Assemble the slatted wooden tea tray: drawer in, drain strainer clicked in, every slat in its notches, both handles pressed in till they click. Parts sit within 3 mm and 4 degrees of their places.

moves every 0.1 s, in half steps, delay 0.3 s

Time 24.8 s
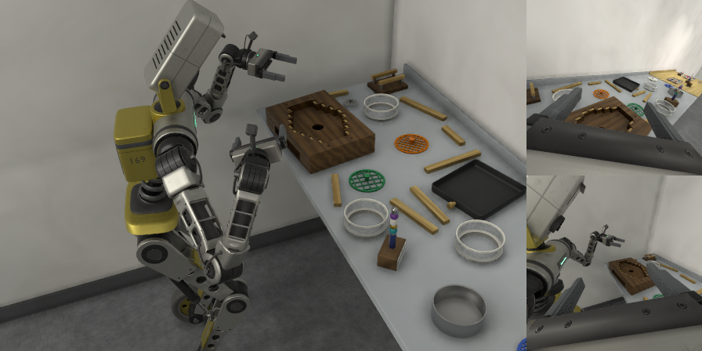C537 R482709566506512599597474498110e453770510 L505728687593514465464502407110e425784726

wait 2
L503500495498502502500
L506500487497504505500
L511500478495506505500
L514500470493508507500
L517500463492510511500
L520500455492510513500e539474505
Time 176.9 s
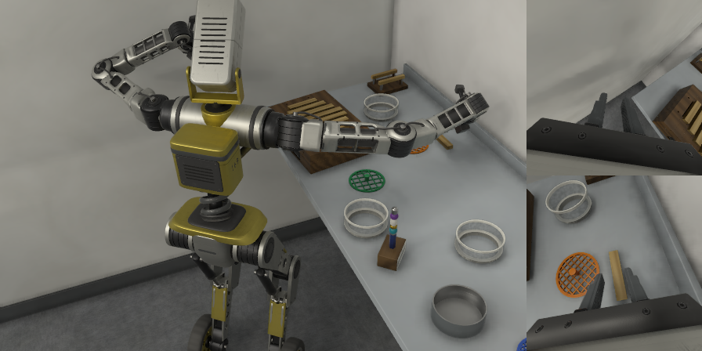C537 R629783664480577561595500532037e577741595 L433734732530574560589500455026e351722693

R497520507
hold
R502500502500502500500
R500500502500502500463
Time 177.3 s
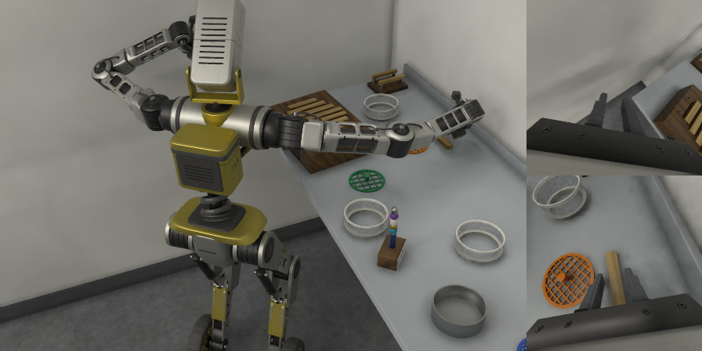C537 R628790667480577561595500532037e577743597 L433734732530574560589500455026e351722693

R500500500
hold
hold
hold
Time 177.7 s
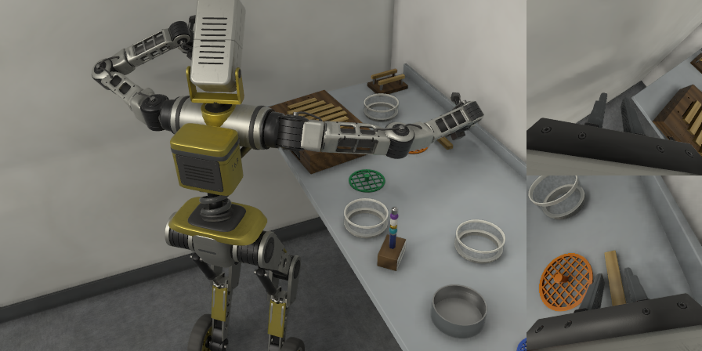C537 R628790667480577561595500531021e577744597 L433734732530574560589500455026e351722693

hold
R500482500
R500462500
R500438500
R500420500
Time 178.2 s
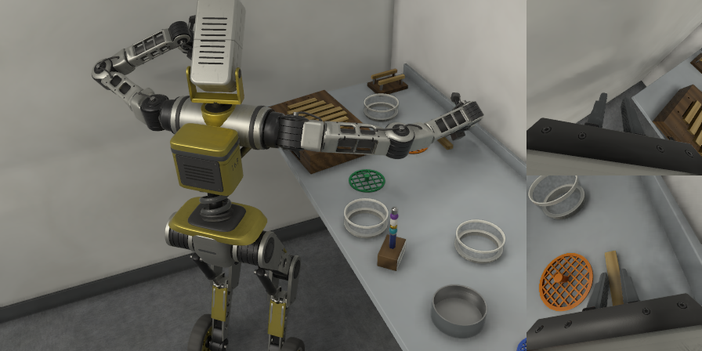C537 R628789667480577561595500531021e577743597 L433734732530574560589500455026e351722693

R496404503
R491400505500502500500
R471408512500508500500e504466469
R449424523500516500500e496476444
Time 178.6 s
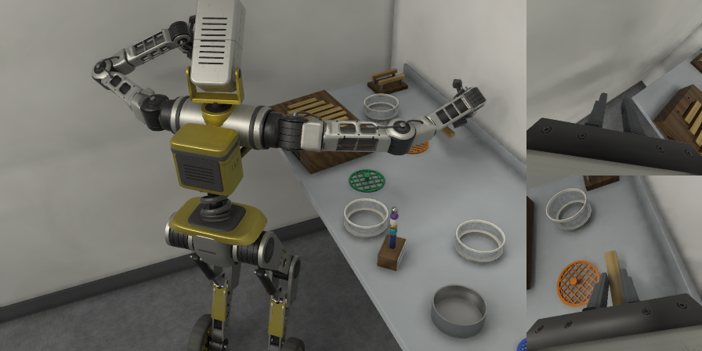C537 R628773667481577561595500531021e577738596 L433734732530574560589500455026e351722693

R426452533500522500500
R413478539500526500500
R403494542500528502500
R401500542502528502500
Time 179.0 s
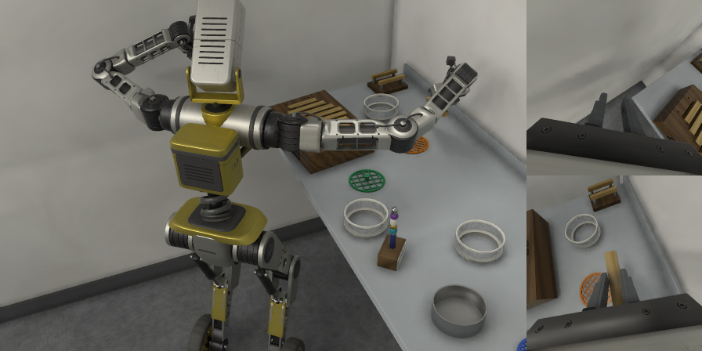C537 R618757671488577562598499520021e577733586 L433734732530574560589500455026e351722693

R403500542502528502500
R403500540500530502500
R403500540500530502500
R403500540500530502500
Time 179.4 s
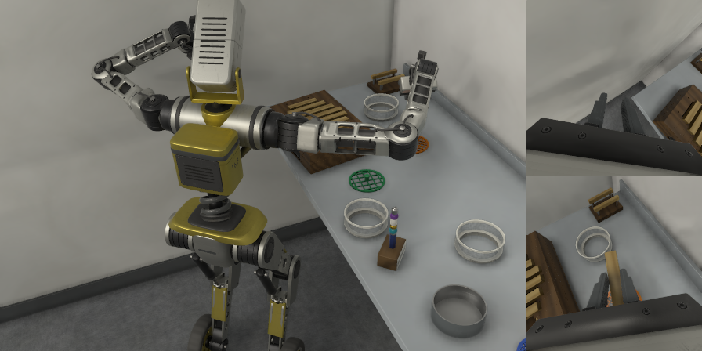C537 R598756680501577564600499499021e575731578 L433734732530574560589500455026e351722693

R404500538500532502500
R404500536500534500500
R404502534500534500500e508514584
R404500534500536502500
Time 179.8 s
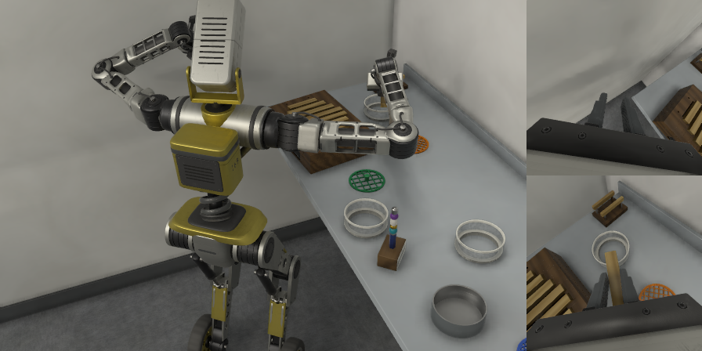C537 R577756688515577562597499477021e577733585 L433734732530574560589500455026e351722693

R404500532500536502500
R403502530500536500500
R403502528500538500500
R405500528500538500500e456482632
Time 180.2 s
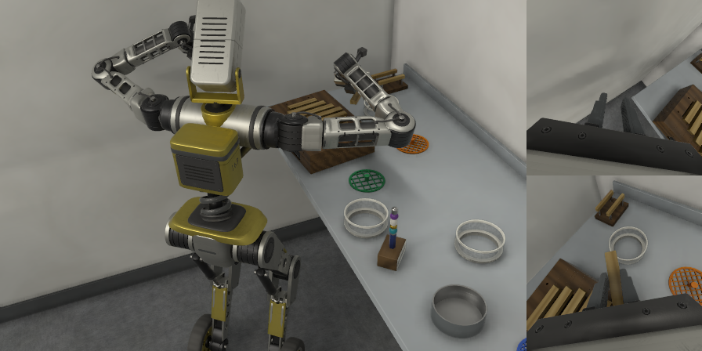C537 R554756696532577555587500451021e577736606 L433734732530574560589500455026e351722693

R413500525500534500500e450456614
R422500521500530500500e449452594 Le498498498
R441500514500524502500e457462567
R459502510500516502500e468470543
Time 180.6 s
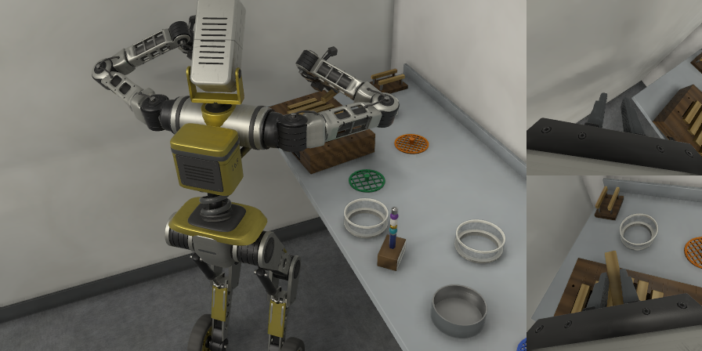C537 R534756701546576546571499430021e568733633 L433734732530574560589500455026e351722693

R480500505500508502500e483482521
Re493496507
R500500500
R500500500500500500500
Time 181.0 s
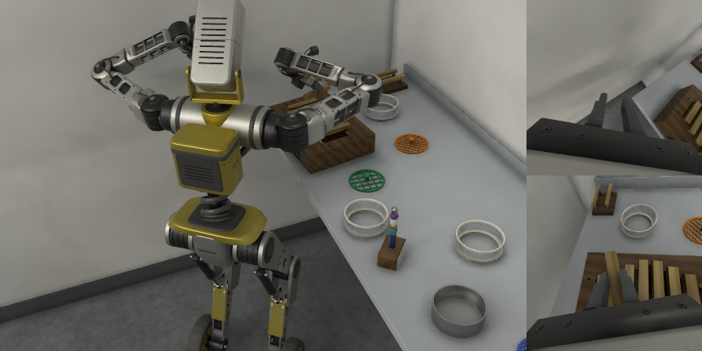C537 R527756703550577541564500423021e561727644 L433734732530574560589500455026e351722693

B499500499
B492500490
B480500473
R501500496 L501498496 B468501455
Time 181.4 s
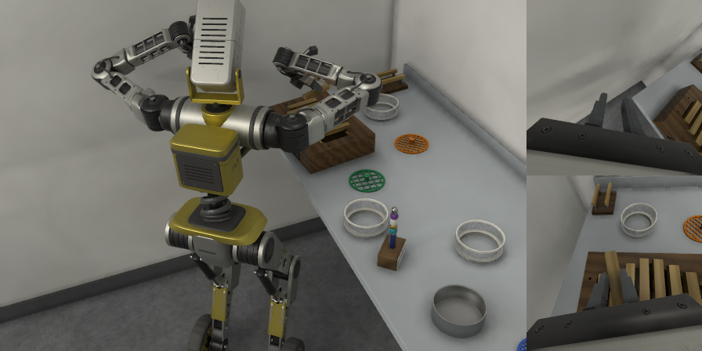C537 R527756703550577540563500423021e561727644 L433734732530574560589500455026e351722693

R501498494 B459502443
B455503438
L500500500 B457503442
B465502452
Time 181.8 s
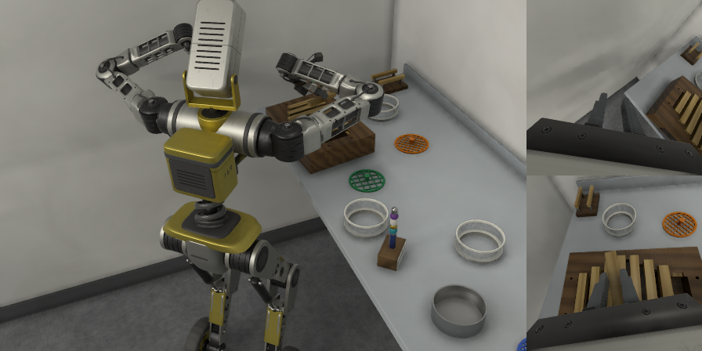C537 R534756678555577533552500415021e559727619 L445734720538574555582500443026e357722693

B478501469
L499502504 B492500487
R501502506
hold
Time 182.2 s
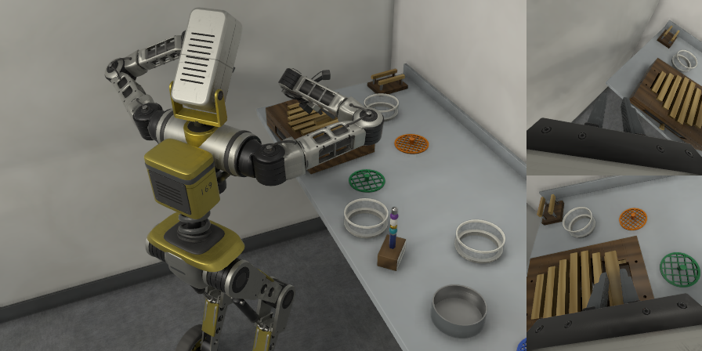C537 R536756655559576527542500409021e553727589 L453734707545574550575500434026e363722691

hold
hold
hold
R500502500502500502500
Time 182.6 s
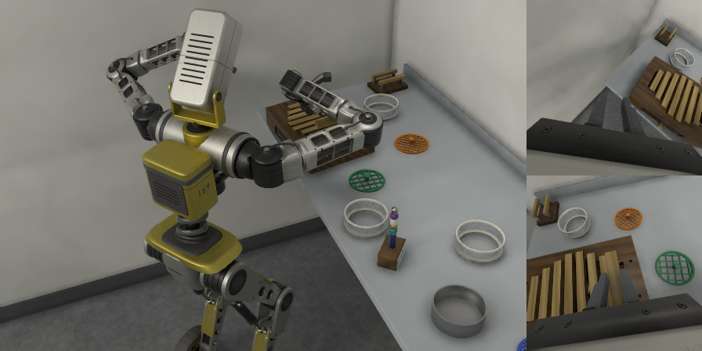C537 R537756655559577526541500409021e553727590 L453734708545574550575500433026e363722691

R504514499509500505500e509498479
R508530499518500510500e517506461
R512540496522500515500e519516449
R510544497522502515500
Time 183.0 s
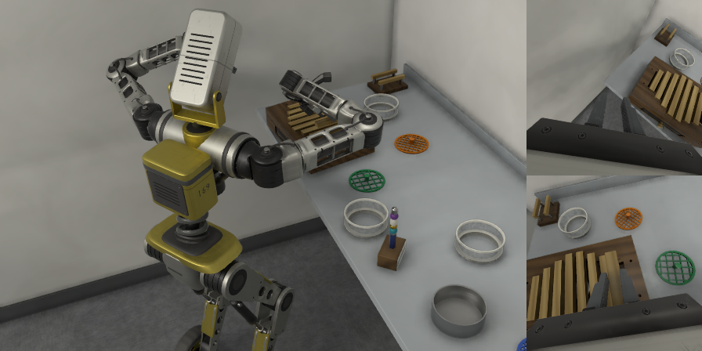C537 R537759655557577530541505409021e554727588 L453735708545574550575500433026e364723691

R506544497516500510500
R502534500
R500526500502500502500
R500518500
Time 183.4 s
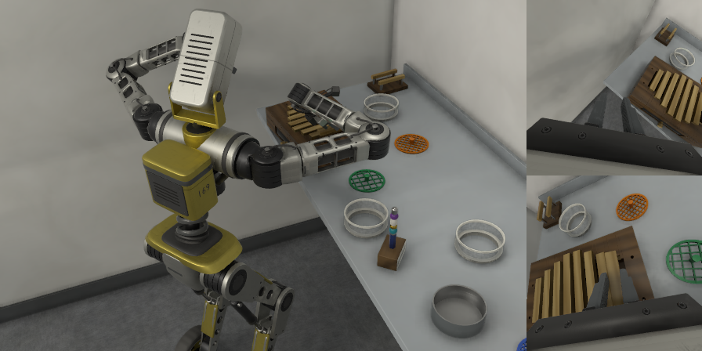C537 R539766655550577539540520410021e557732578 L453734708545574550575500433026e363722691

R504510501
R507502503500500498500
R504500501501500496500
R502502500
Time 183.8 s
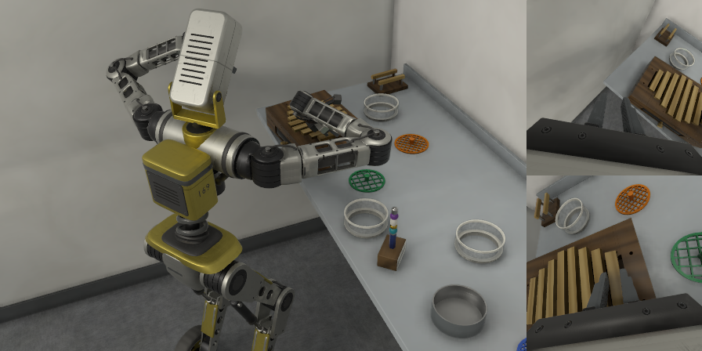C537 R539771655550577540540521411021e558734577 L453734708545574550575500433026e363722691

R502504498501500496500
R501504496499500496500
R500504498493500495500
R500506498489500493500
